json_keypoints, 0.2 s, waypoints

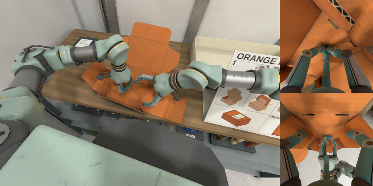R 413 107 911, 6 72 -69, -83 42 36, 106, tips 0 -66 144, 56 33 144, -46 26 147. L 419 221 858, 0 0 -100, 41 91 0, 5, tips 0 11 147, 9 -5 147, -9 -5 147. Base. Head 19 55. Camera 90 22 1365, 54 18 -82, 32 -95 0
{"right": {"points": [405.5, 20.9, 993.7, 466.0, 80.7, 888.1, 360.6, 133.6, 933.1], "thumb": [0.0, -65.5, 143.9], "index": [56.3, 32.8, 143.6], "middle": [-45.6, 26.5, 146.8]}, "left": {"points": [419.0, 221.5, 977.8, 424.7, 233.0, 857.8, 414.1, 209.9, 857.8], "thumb": [0.0, 10.9, 146.8], "index": [9.3, -5.1, 146.8], "middle": [-9.2, -5.2, 146.8]}, "base": [0.0, 0.0, 0.000], "head": [0.324, 0.966]}

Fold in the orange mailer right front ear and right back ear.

{"right": {"points": [407.1, 25.9, 992.6, 459.5, 89.7, 890.3, 369.9, 134.7, 928.8], "thumb": [0.0, -50.5, 146.5], "index": [43.0, 25.2, 146.1], "middle": [-38.1, 21.9, 146.3]}, "left": {"points": [419.2, 221.9, 964.2, 426.0, 237.2, 844.2, 412.1, 206.6, 844.2], "thumb": [0.0, 13.7, 148.1], "index": [10.5, -9.3, 149.4], "middle": [-14.3, -7.3, 149.4]}}
